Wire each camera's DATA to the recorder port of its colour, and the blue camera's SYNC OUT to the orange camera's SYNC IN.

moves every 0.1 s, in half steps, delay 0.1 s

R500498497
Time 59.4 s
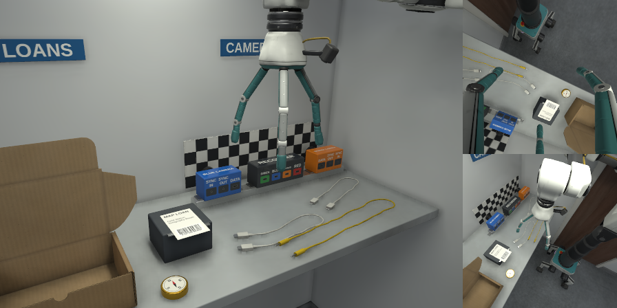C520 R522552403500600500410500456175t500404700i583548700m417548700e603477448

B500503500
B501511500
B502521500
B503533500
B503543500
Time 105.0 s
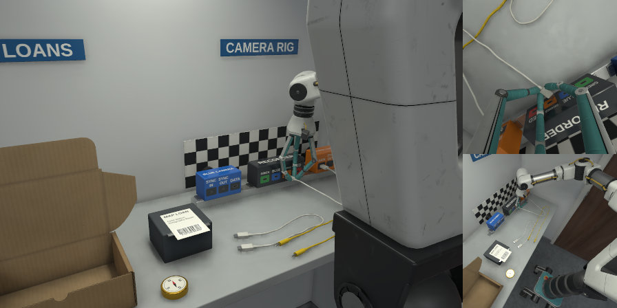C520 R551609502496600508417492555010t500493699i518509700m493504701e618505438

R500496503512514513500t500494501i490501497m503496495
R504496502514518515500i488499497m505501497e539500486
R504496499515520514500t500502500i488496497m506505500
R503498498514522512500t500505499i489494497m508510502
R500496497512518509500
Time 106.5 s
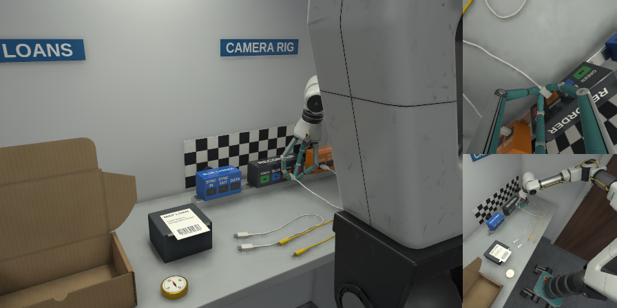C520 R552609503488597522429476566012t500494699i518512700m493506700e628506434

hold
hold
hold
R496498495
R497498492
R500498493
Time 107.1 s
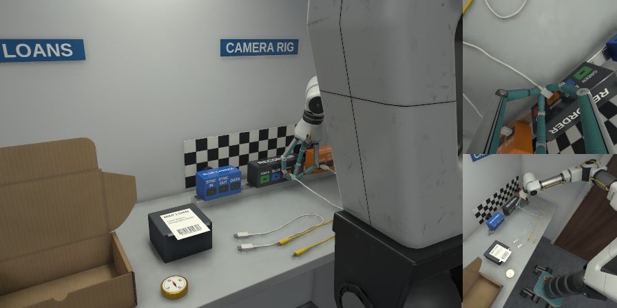C520 R552610503488597523429475566012t500495698i518513700m493508700e629506433

hold
Rt500493503i495495499m500491500
Rt500486505i489493498m499484499
R500498497t500482505i484490496m500480497
Rt500488502i484491495m503485496
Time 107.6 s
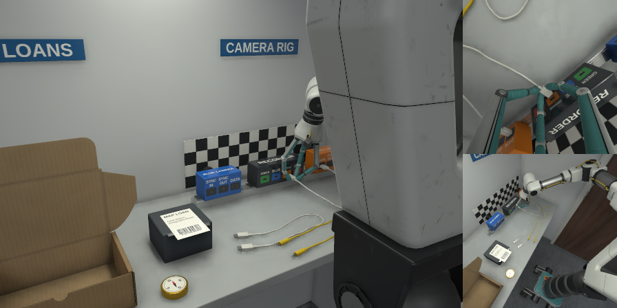C520 R552610502487597523429475566014t500486702i516508700m491498700e629506433

Rt500499500i487494496m509496497
Rt500513496i493499498m514511498
hold
hold
Rt500510497i505497499m504515500
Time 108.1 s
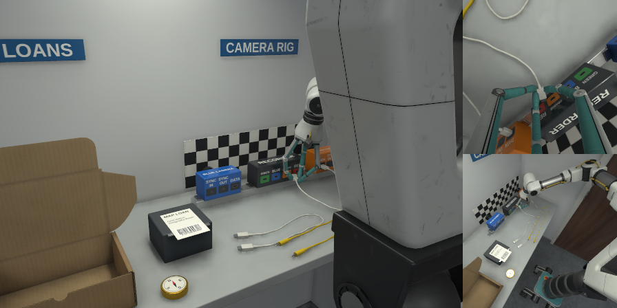C520 R552610502487597523429475566012t500487700i513511700m493497699e629506433

Rt500512497i506494498m504518500
Rt500513497i504492497m504518500
Rt500507499i495491496m504508499
Rt500498502i487495497m502495500
Rt500488504i481500499m499487500
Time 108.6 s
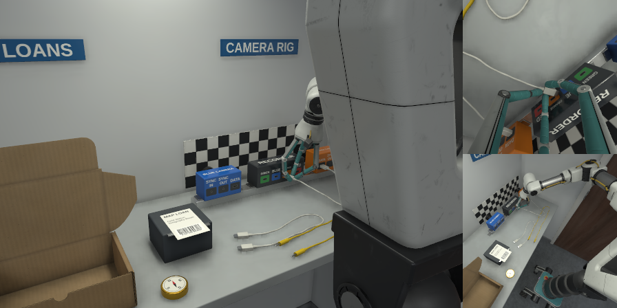C520 R552610502487597523429475566014t500501697i523504698m497517699e629506433

hold
Rt500491500i491509501m500485498
Rt500494498i492511500m507485495
Rt500498498i493512499m514486493
Rt500503499i497505498m517496493
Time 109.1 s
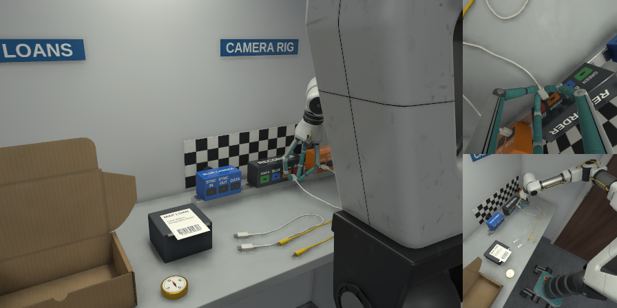C520 R552610502487597523429475566015t500486699i511515700m492494698e629506433

Rt500505501i503495498m508506499
Rt500505500i506492500m501508501
Rt500504500i505493501m495505503
Rm495503502
Rt500497500i499497500
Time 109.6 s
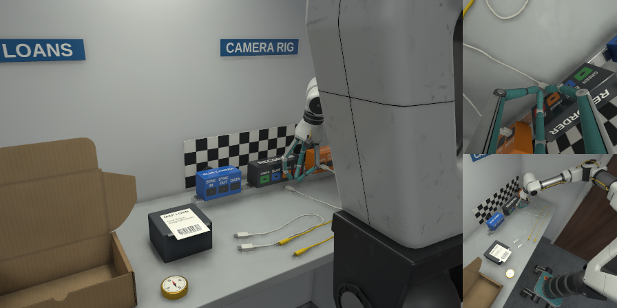C520 R552610502487597523429475566008t500490700i515510699m497502699e629506433

Rt500488499i491494500
Rt500488499i491494500
Rt500486500m499500500
Rt500484501
hold
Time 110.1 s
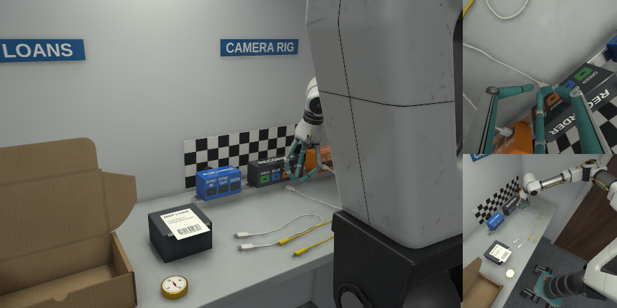C520 R552610502487597523429475566013t500474699i507504699m494503699e629506433

hold
hold
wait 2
R508500487496502498500
R516504478491504494500
R521512475480508487500
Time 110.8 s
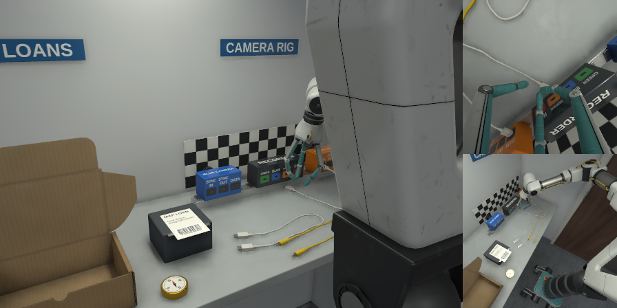C520 R553610501488597521430477567020t500465700i506503699m494503699e630506433

R518520477471512481500
R508532487465516479500
R501540494463516480500
R498540497471514484500
R499534496480510490500
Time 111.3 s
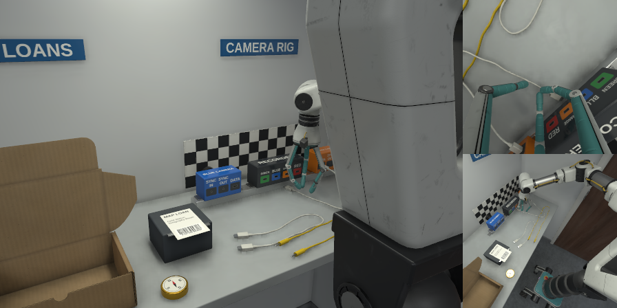C520 R556617498501600500435500576020t500465700i506503699m494503699e617508438

R508522484e475508506
R517510475
R527502465
R532498459
R530498460
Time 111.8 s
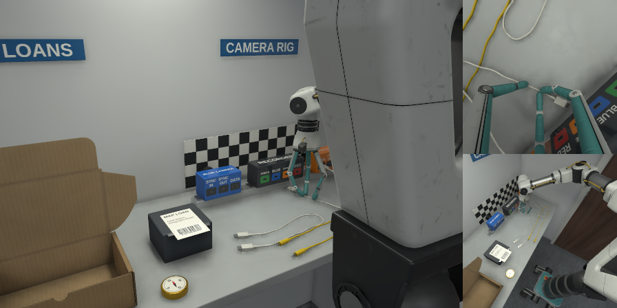C520 R560620493503600496437505577020t500465700i506503699m494503699e618508437

R526496468
R516484478
R506470491500496500500
R496462505501486502500
R488464517504474502500
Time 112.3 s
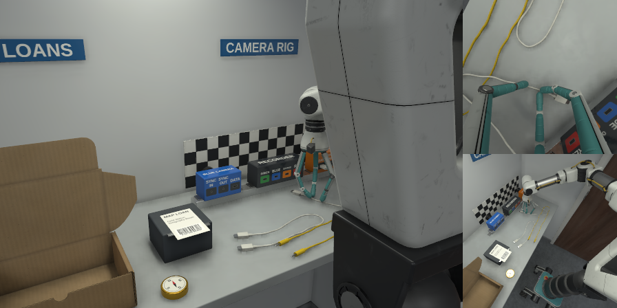C520 R563617490503600496435505576020t500465700i506503699m494503699e623507436

R481474524506464505500
R477482529508460507500
R479488528506462505500
R482490526505468506500
R488492517502478503500
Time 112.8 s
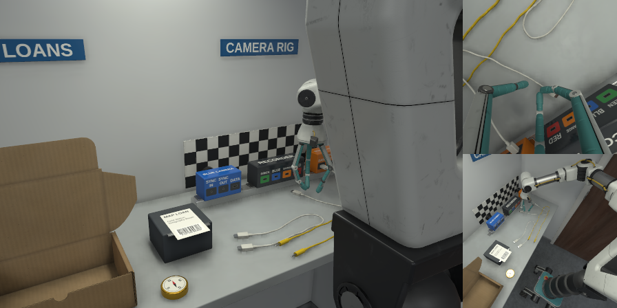C520 R559614496500600500419500558020t500465700i506503699m494503699e622506436

hold
hold
hold
hold
Rt500513500i512507500m493505500
Rt500515500
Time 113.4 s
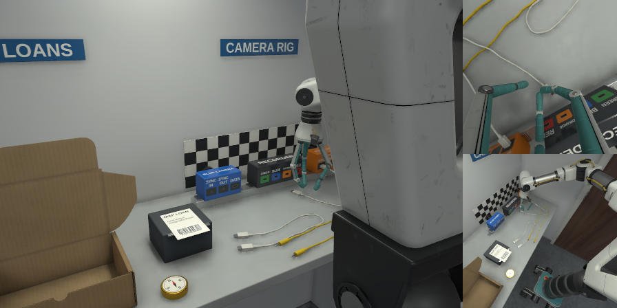C520 R558614497499600501416499554020t500465700i506504699m494503699e621506437

Rt500515500i512507500
Ri508505500
hold
hold
hold
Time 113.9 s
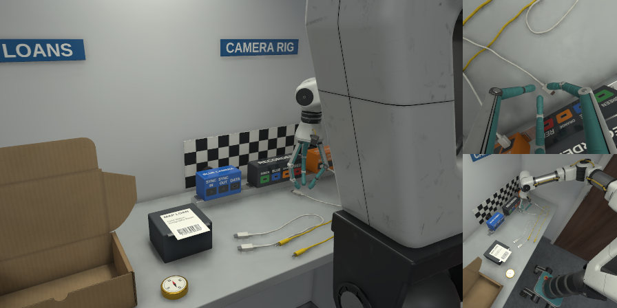C520 R558614497499600501416499554026t500482700i523513699m487508699e621506437

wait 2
R494510499503488500500e491500504
R490524500503476500500e484508505
R490534500503476500500
R492534499
R496524498
